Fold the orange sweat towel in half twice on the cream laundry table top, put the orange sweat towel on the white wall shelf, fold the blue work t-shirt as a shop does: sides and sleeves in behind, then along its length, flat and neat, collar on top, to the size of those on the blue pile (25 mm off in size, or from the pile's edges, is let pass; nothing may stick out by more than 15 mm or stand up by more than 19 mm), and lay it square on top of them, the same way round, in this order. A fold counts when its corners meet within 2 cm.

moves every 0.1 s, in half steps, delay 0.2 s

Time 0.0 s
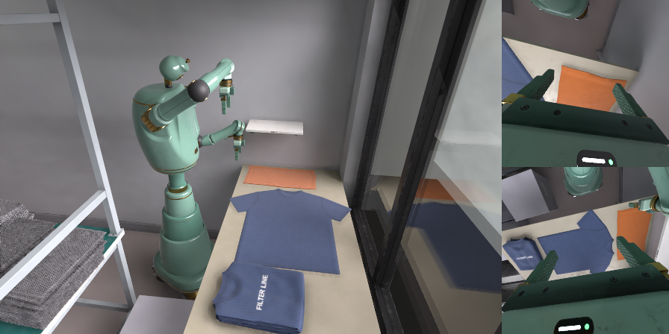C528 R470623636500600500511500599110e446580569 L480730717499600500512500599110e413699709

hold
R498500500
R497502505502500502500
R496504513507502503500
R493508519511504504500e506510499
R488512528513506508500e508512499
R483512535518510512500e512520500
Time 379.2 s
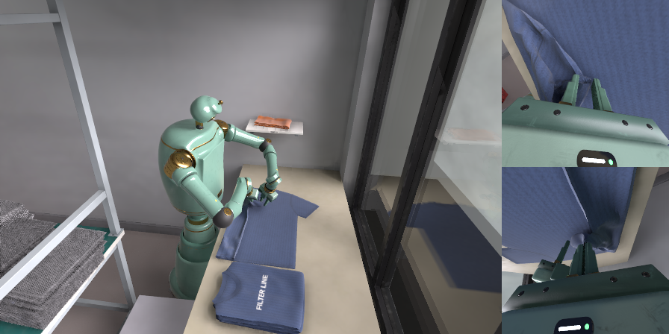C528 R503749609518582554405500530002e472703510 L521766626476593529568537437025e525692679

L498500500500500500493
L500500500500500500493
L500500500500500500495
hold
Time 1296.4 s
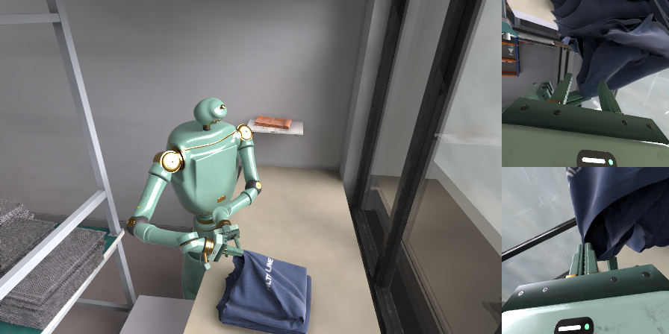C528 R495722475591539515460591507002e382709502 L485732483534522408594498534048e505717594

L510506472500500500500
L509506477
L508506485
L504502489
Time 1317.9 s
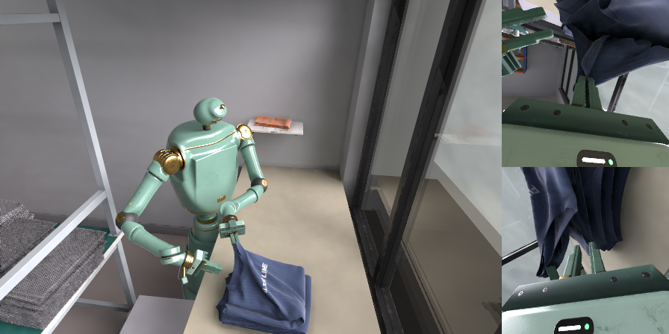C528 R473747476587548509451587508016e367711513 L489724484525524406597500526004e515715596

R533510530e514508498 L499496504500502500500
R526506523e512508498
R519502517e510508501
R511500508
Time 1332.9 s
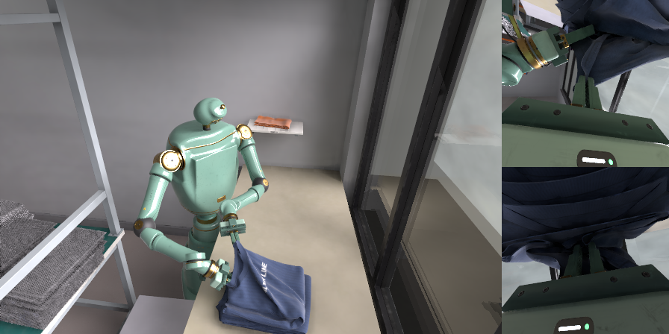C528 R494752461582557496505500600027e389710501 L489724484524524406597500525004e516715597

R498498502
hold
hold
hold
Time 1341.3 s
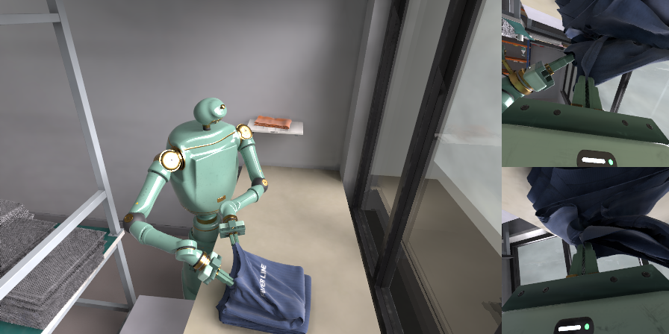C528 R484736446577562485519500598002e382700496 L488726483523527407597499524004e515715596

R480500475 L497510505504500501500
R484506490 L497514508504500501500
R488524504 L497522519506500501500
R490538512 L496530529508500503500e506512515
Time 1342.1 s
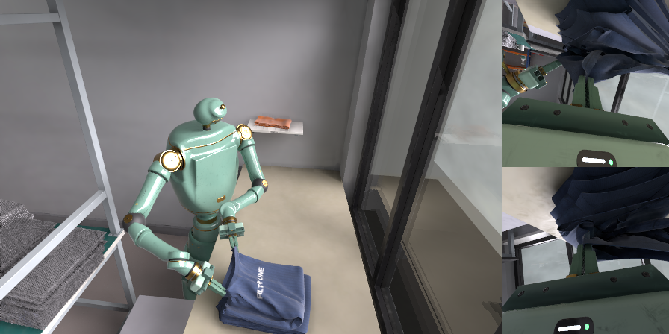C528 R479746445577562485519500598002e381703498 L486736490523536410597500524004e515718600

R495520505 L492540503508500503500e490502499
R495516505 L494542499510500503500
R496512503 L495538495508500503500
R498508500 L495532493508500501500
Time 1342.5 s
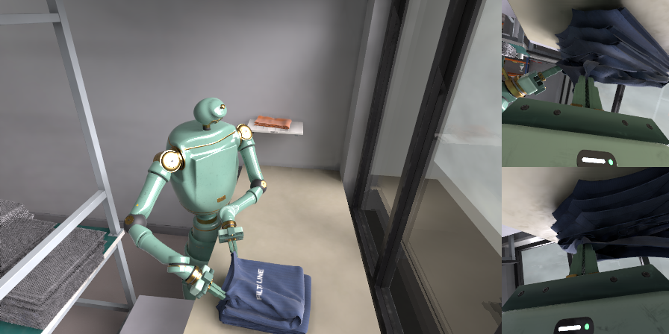C528 R478751446577562485519500598002e380705500 L485745491522543412597500524004e513719600

L497524494506500501500
R498502502 L497516494
L498508498502500500500
L498502500
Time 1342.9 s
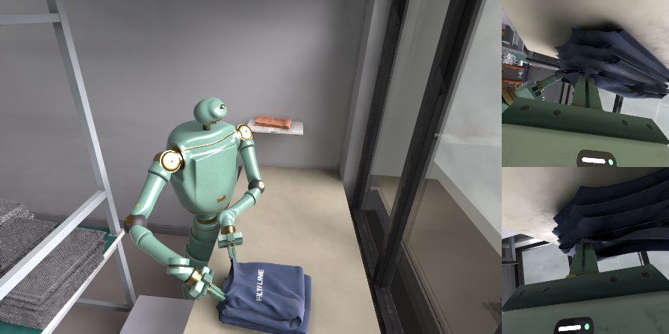C528 R477753446577562485519500598002e381705500 L484751489522547414597500524004e510719598

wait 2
R500498500
hold
R500498500500500500520 L500500500500500500519
hold
L500498502
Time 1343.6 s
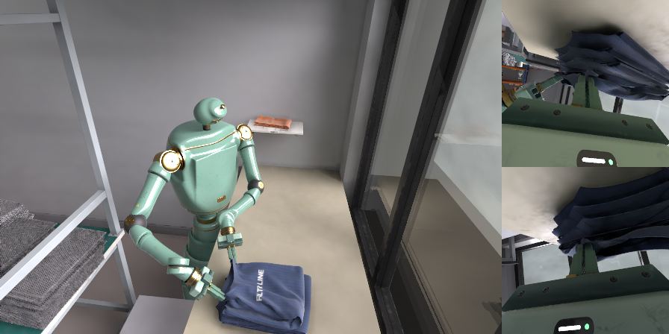C528 R477752446577562485519500598008e381705500 L484751489522547415597500524021e509719598

hold
hold
R500500502
hold
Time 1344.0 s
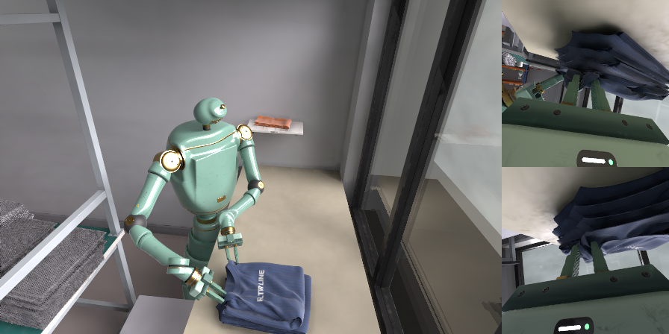C528 R477753446577562485519500598022e381705500 L484751489522547415597500524023e510719598

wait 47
R490492501 L497492508
R480482505 L495486519
R471470506 L492476529
R469460509500500500505 L489466536500500500505e517510520
R473450506 L494452539
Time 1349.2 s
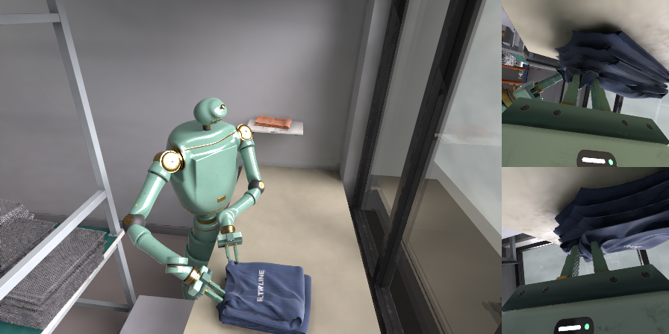C528 R475750447577562485519500598022e376703500 L484749492522547415597499524023e511721601

R480438505500500500507 L495440537500500500507
R486432504 L497436533
R490428503500500500515 L498432531500500500515e507502507
R494428501 L502432526e508498503
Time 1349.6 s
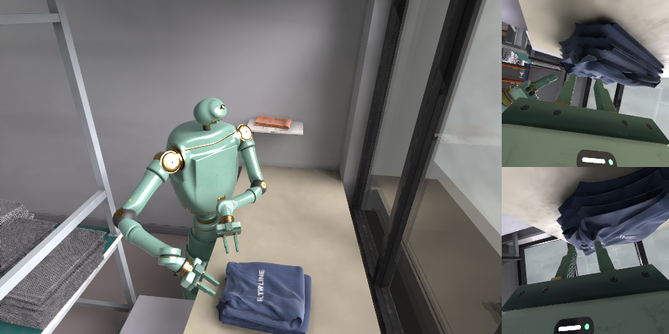C528 R469739448577562485520500598034e369694499 L482738500521547415597500524035e514722605

R498428498500498500511 L505436523500500500511e504498499
R499434496 L507442519e500498498
R499442496500500500506 L506450515500498500506e499498496
R500456498 L503462510
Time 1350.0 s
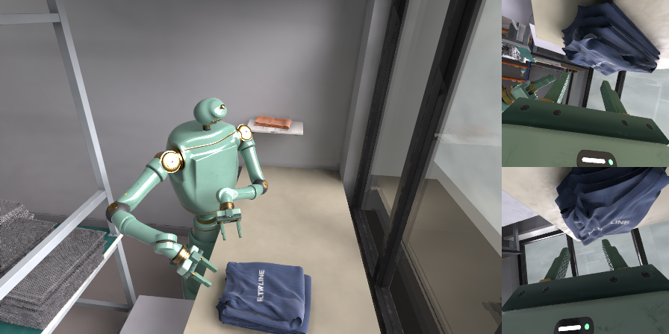C528 R468723447577562485519500598060e366686497 L483725505521548415597500524061e515722605

R500468498 L503474506
L502486502
R500494500
hold
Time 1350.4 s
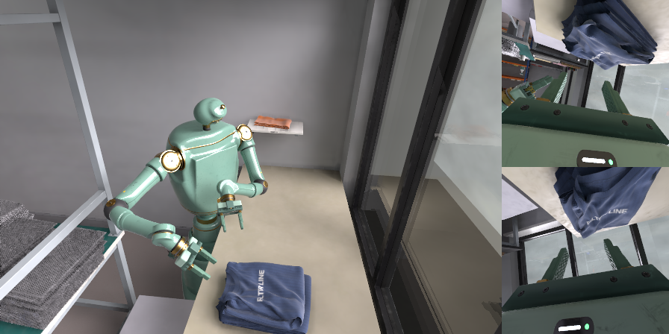C528 R468715446577562484520500598066e366684496 L484717507522548415597500525067e515722604

hold
R503492504501498504503
R507484507501498510508
R511472508502498516500
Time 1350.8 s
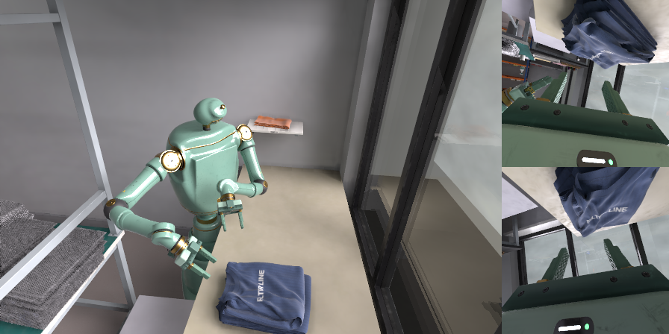C528 R468713447576564485519500598074e367684496 L484717507522548415597500525067e515722604

R512464510505498521508
R512456514506498527500
R514452516505496532508
R516448516505496534500
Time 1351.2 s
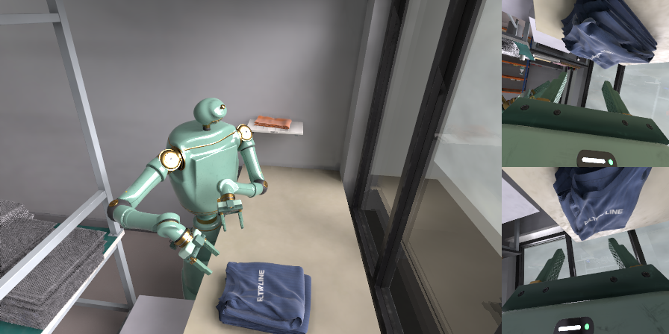C528 R471707449566574488518500598082e374682491 L484717507522548415597500525067e515722604

R516448514505498534506
R514452514504498530500
R512458512504496526500
R507468509503498520500
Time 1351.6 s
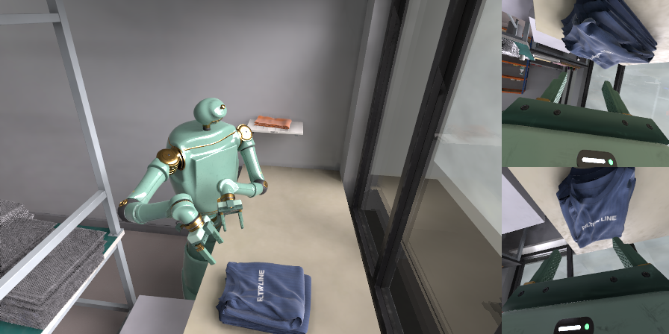C528 R474696452547588492516500599096e389676485 L484717507522548415597500525067e515722604

R505478507502498514500
R503488504
R500494502500500502503
hold
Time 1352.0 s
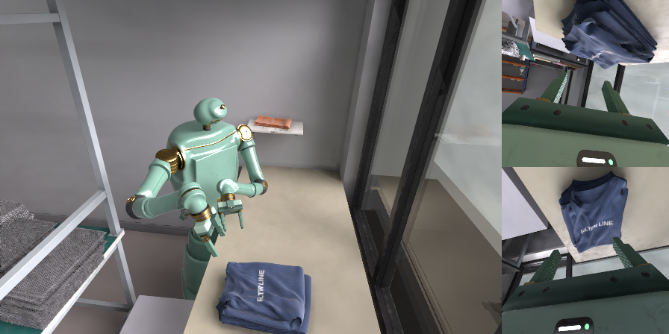C528 R475691453537593495514500599096e396671484 L484717507522548415597500525067e515722604

hold
hold
hold
R500500500498496500500
R502500500494490501496
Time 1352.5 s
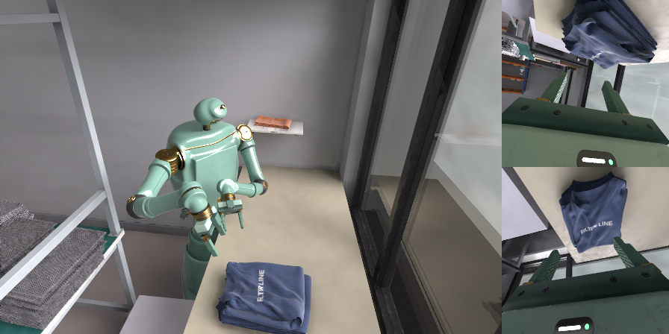C528 R475691453537593494514500599099e396671484 L484717507522548415597500525067e515722604

R502500500490484499500
R504500499486478500493
R504500497482474501500
R506502497480470501494
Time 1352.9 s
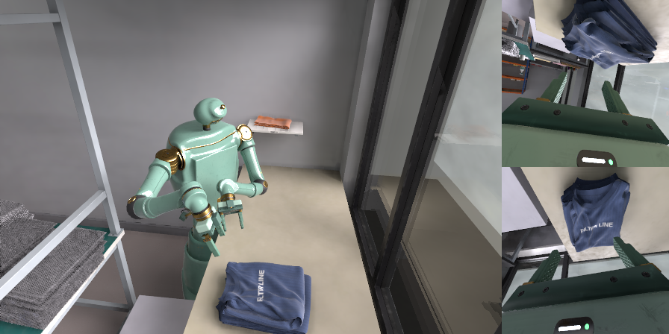C528 R476691453538592492503507600094e396672484 L484717507522548415597500525067e515722604

R508504497480468499500
R510504497480470499497
R510504497480470501500
R510506499480470501497
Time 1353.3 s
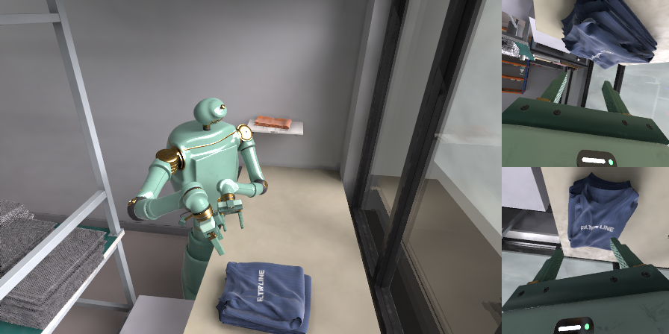C528 R478692452540591488480522596085e396674484 L484717507522548415597500525067e515722604

R512506496480470501500
R512508496480470501496
R512508496480470499500
R514508496480468499497
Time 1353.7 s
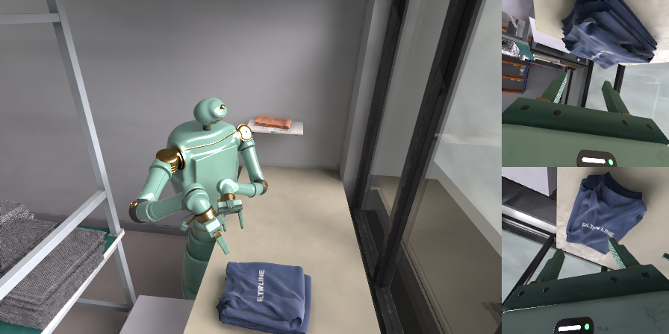C528 R480693451543589484459535584078e397677484 L484717507522548415597500525067e515722604

R514508498480468501500
R514510498480470501497
R516510498480470499500
R516510498482470499497
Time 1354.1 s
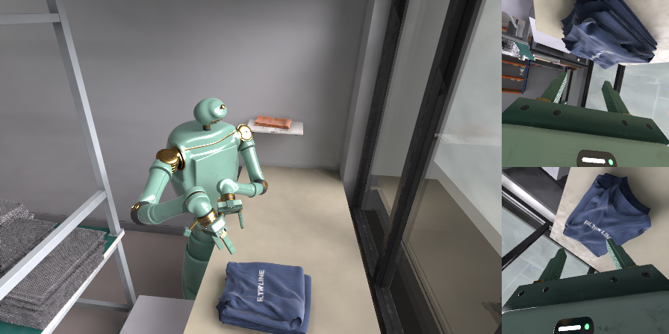C528 R483696450547587481440546566072e398681485 L484717507522548415597500525067e515722604

R516510496480470501500
R516510496480470501496
R516510498480470499500
R516512496478470501497
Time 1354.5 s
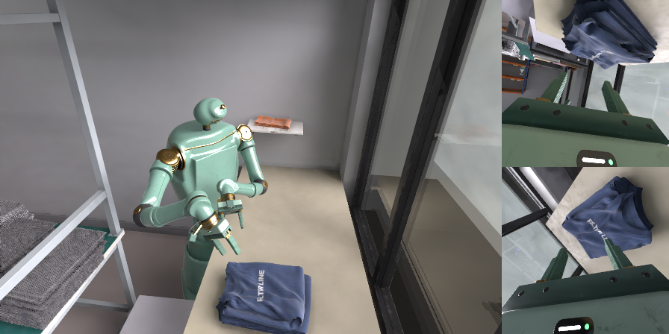C528 R487698449551584480427554543065e400684486 L484717507522548415597500525067e515722604

R516512496474474504500
R516512496473480506496e513518506
R516512496471482508500
R515512494469480509497
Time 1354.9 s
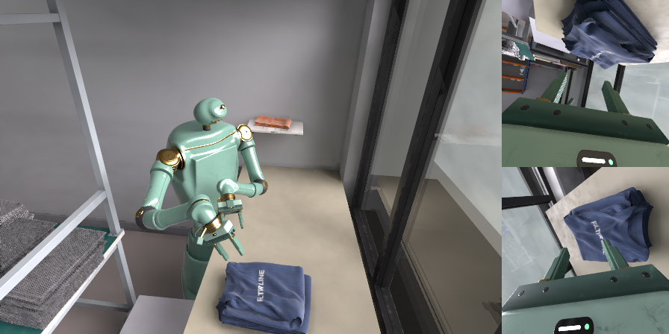C528 R490701448553581476420557517058e402688487 L484717507522548415597500525067e515722604

R515516494469480509500
R517516493471482508497
R519516493471482508500
R520518495469480509496 L500498502
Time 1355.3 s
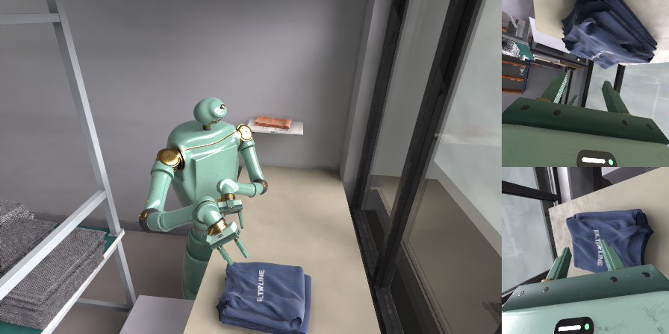C528 R494704446552578466415553492052e404691488 L484717507522548415597500525067e515722604

R520520495469480509500
R521520493471480508497
R523524495471480508500
R525526494469482507497
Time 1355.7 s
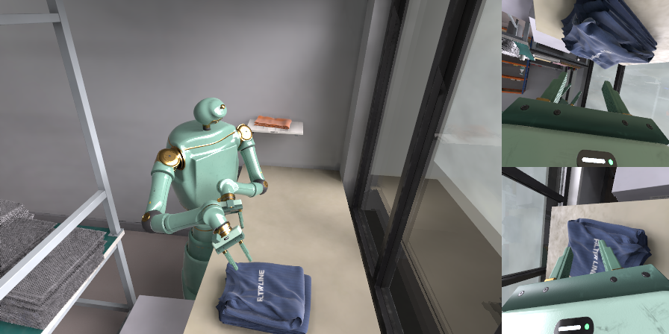C528 R498709445553573457415542468045e405694490 L484717507522548415597500525067e515722604

R527526492469482507500
R529528492469480509496
R531532493471480508500
R533534493471482508497
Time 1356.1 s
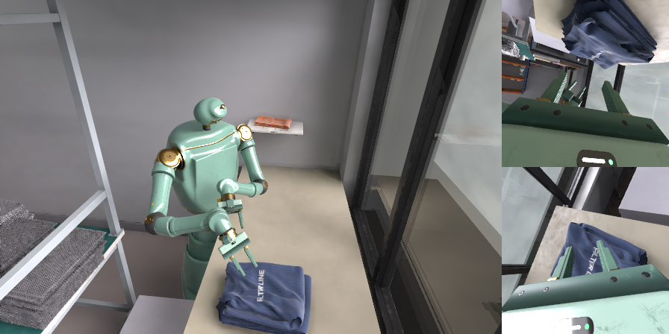C528 R506716443556565448420525445038e407698491 L484717507522548415597500525067e515722604

R535536491469482509500
R539538490471480506500
R543542488475482506500
R546550483479486505500
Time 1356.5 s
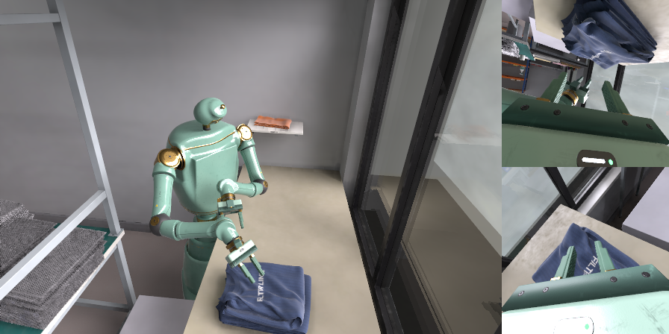C528 R513723441560557444427509432035e411701493 L484717507522548415597500525067e515722604

R551560472
R553568464496498499497
R546560467
R531542475500502500500
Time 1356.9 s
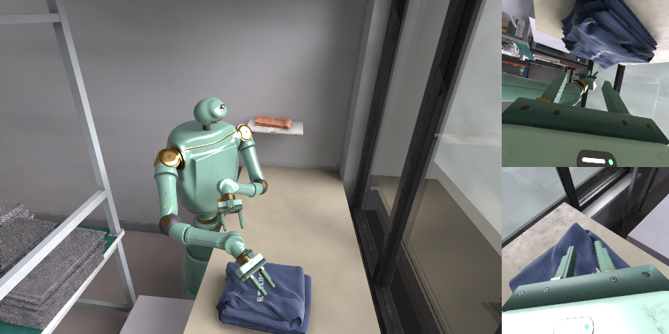C528 R524736435562553443432500427034e424702497 L484717507522548415597500525067e515722604

R514520486
R503504495
hold
hold
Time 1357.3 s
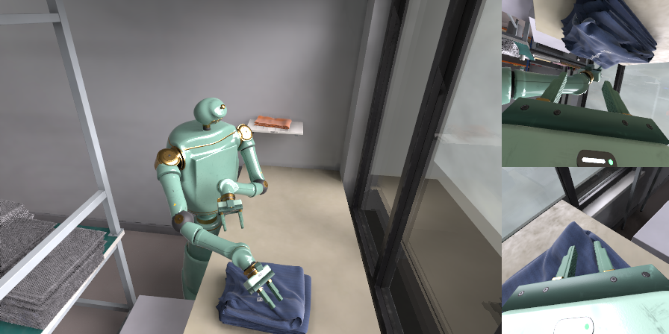C528 R528742432562553442432500427032e432701499 L484717507522548415597500525067e515722604

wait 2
R500506500
R500512500
R500520500
R500526500
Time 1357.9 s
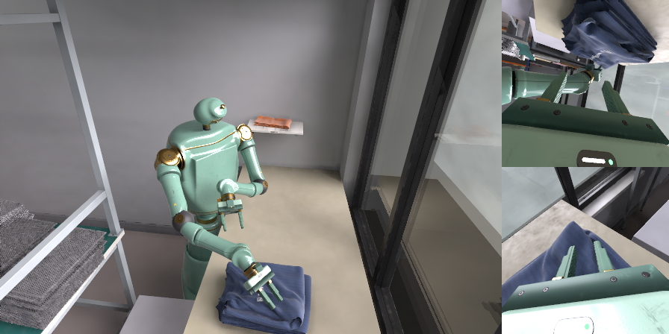C528 R528743432562553442432500427032e432701499 L484717507522548415597500525067e515722604

R500526500
R502522500
R505516493
R512508488
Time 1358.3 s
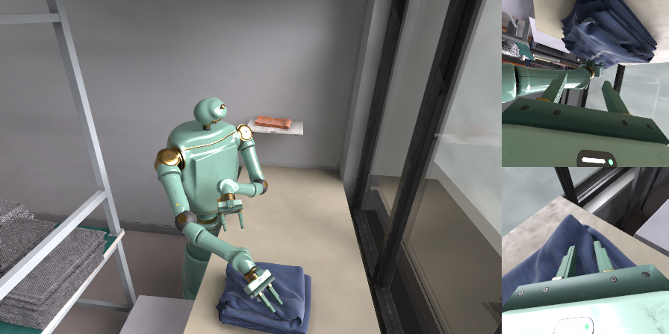C528 R528749432562553442432500427032e435702501 L484717507522548415597500525067e515722604

R520506487
R522502485
R512492488
R503484493
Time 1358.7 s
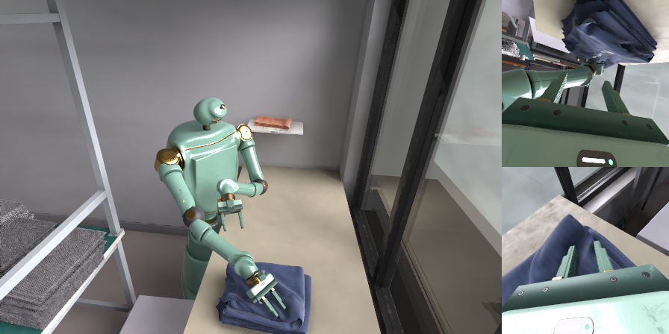C528 R532751429562553442432500427032e447696505 L484717507522548415597500525067e515722604

R496482499
R496474503
R496468503
R496466503
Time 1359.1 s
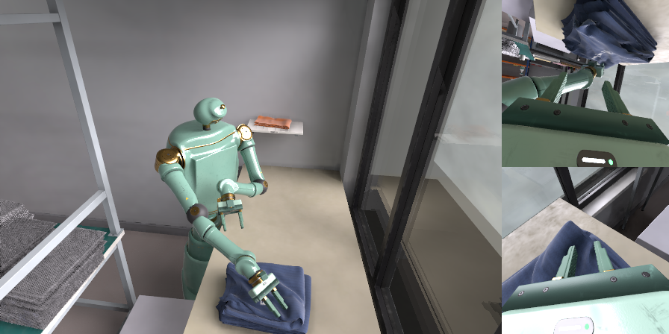C528 R532747428562553442432500427032e444695503 L484717507522548415597500525067e515722604

R494472503
R496480503
R498488502
hold
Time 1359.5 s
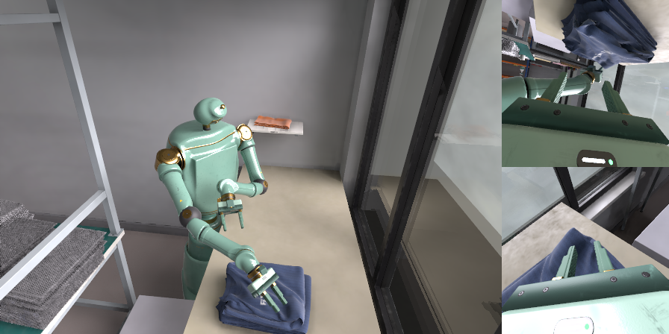C528 R532741428562553442432500427032e439696500 L484717507522548415597500525067e515722604

hold
hold
R493484507502498502506
R484466512505498503518
R471448520507496507500
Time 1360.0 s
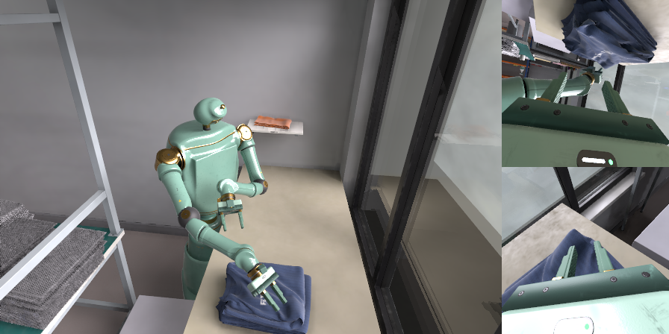C528 R531740429562554443432500427038e437696499 L484717507522548415597500525067e515722604

R462436528510494511513
R454436533510492513500
R451442539512488514511
R450450544513484518500
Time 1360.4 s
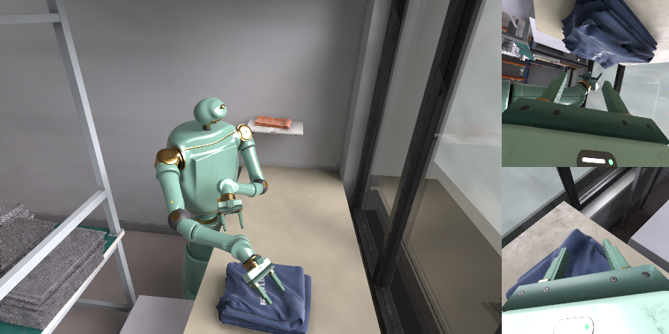C528 R525729433560560447434500425063e424693492 L484717507522548415597500525067e515722604

R448456546513484518512
R450462548513484518500
R452468547513484518508
R456478543512484516500
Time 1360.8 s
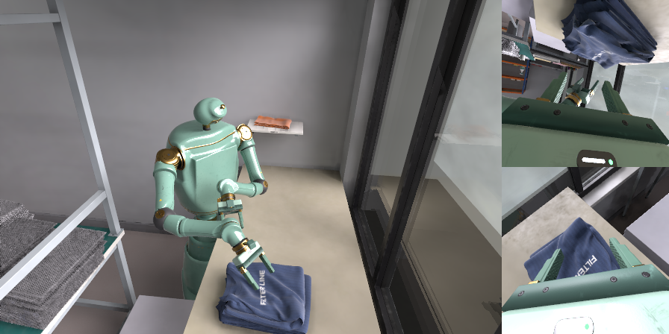C528 R514719442557571459442499419086e413688488 L484717507522548415597500525067e515722604

R463488538510486515504
R472492530508490511500
R481496523507492509500
R490498512
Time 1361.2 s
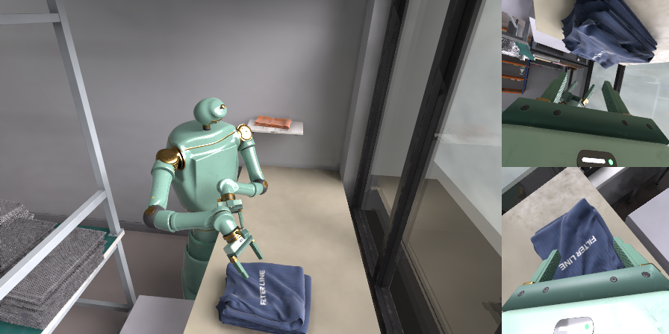C528 R505715451552580470451499413098e407684486 L484717507522548415597500525067e515722604

hold
hold
R500500502
hold
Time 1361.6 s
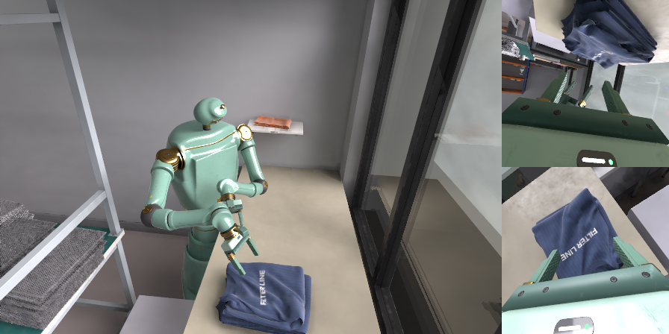C528 R503714453551582473453500412098e407683486 L484717507522548415597500525067e515722604

hold
B500500504
B500500515
B500500531
B500500546
B500500558
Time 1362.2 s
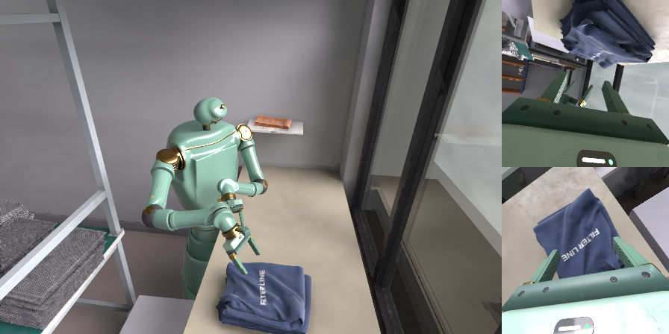C528 R508715455551582475456500410098e413683484 L487717509525548416596500528067e515722608

B500500565
B500500568
B500500567
B500500560
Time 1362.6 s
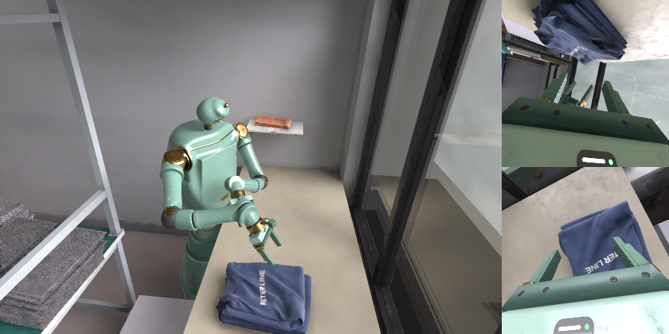C528 R535715470555582484472500404098e438683482 L506717520539548421590500544067e515722623

B500500550
B500500536
B500500519
hold
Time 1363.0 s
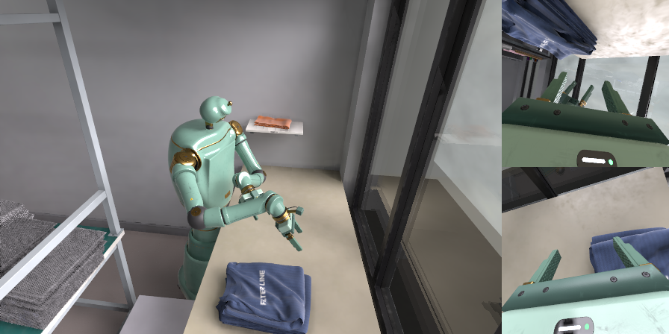C528 R558715489557582494489500401098e457683484 L521717533552548429581500559067e513722635

hold
hold
hold
R494498487500504498496
